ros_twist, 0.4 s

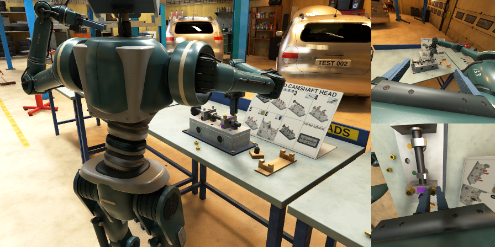R 547 -193 153, -1 0 -100, 96 -27 -1, 16. L 239 270 531, 55 -77 -31, -81 -58 0, 110. Base. Camera -661 -530 554, 84 41 -35, 43 -90 -1

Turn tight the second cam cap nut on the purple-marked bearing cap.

right_twist: {linear: {x: 0.001, y: 0.002, z: 0.000}, angular: {x: -0.01, y: 0.01, z: -2.08}}
right_gripper: {position: 0.009}
left_twist: {linear: {x: 0.000, y: 0.000, z: 0.000}, angular: {x: 0.00, y: 0.00, z: 0.00}}
left_gripper: {position: 0.110}
cmd_vel: {linear: {x: 0.000, y: 0.000}, angular: {z: 0.000}}
